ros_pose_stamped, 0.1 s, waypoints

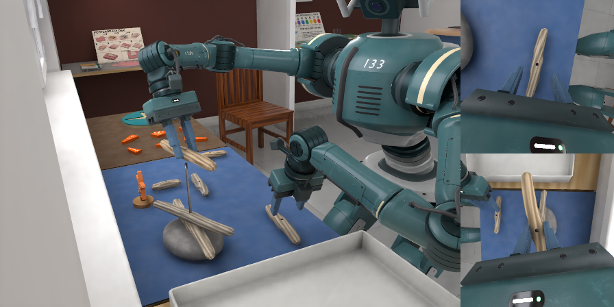R 544 -14 232, -11 41 -90, 96 27 1, 25. L 327 45 70, -2 -43 -90, -100 6 -1, 56. Base. Camera 743 766 538, -33 -87 -37, -93 38 -5
right_pose: {position: {x: 0.5441, y: -0.0142, z: 0.2322}, orientation: {x: -0.588, y: -0.779, z: -0.134, w: 0.173}}
right_gripper: {position: 0.0251}
left_pose: {position: {x: 0.3272, y: 0.0445, z: 0.0704}, orientation: {x: 0.670, y: -0.710, z: 0.152, w: 0.156}}
left_gripper: {position: 0.0564}
base: {forward: 0.0000, left: 0.0000, turn_left: 0.000}

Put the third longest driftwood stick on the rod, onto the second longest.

right_pose: {position: {x: 0.5481, y: -0.0092, z: 0.2291}, orientation: {x: -0.588, y: -0.778, z: -0.136, w: 0.172}}
right_gripper: {position: 0.0121}
left_pose: {position: {x: 0.3274, y: 0.0451, z: 0.0703}, orientation: {x: 0.670, y: -0.710, z: 0.152, w: 0.157}}
base: {forward: 0.0000, left: 0.0001, turn_left: 0.000}
